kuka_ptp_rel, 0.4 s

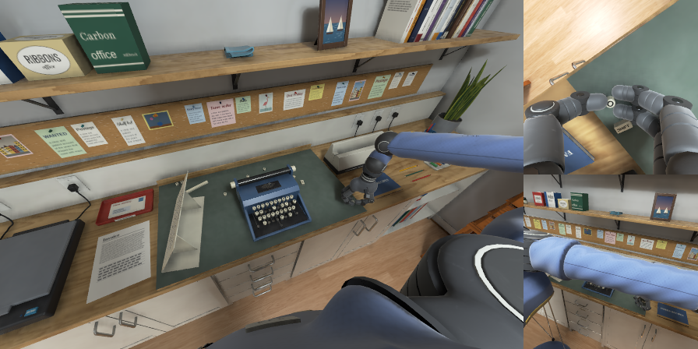R joints 77 87 -102 109 -67 -8 56, 498 -663 32, 0 1 -100, 59 81 0, 6, tips 0 -16 158, 15 11 159, -15 14 161. Torso joints 783. Base. Head -20 45. Camera 130 -38 801, 66 -24 -71, -34 -94 -1

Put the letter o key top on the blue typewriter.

PTP_REL {A1 1.15, A2 1.07, A3 2.08, A4 1.37, A5 -3.18, A6 0.77, A7 0.64}
GRIP(3.6)
SET_thumb({thumb_x 0.0, thumb_y -1.6, thumb_z 1.3})
SET_middle({middle_x 0.0, middle_y 1.0, middle_z -0.3})
